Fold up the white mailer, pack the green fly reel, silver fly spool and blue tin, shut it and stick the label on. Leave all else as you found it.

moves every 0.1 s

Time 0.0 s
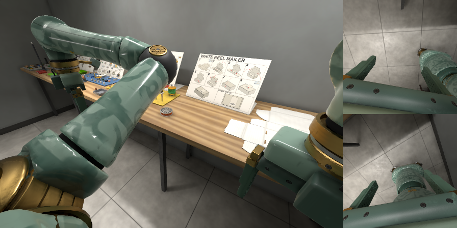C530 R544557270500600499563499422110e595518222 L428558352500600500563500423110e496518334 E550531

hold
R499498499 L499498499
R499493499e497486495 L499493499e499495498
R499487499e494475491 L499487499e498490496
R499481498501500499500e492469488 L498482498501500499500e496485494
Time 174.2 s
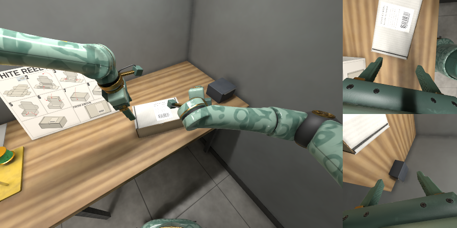C550 R535598354527550582483418555079e591570296 L465598337514598515529510405080e403516293 E500550

hold
hold
hold
hold
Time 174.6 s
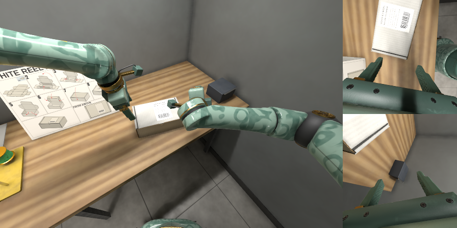C550 R535598354527550582483418555079e591570296 L465598337514598515529510405080e403516293 E500550

hold
hold
hold
hold
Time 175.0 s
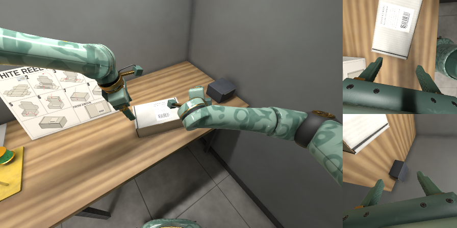C550 R535598354527550582483418555079e591570296 L465598337514598515529510405080e403516293 E500550

done
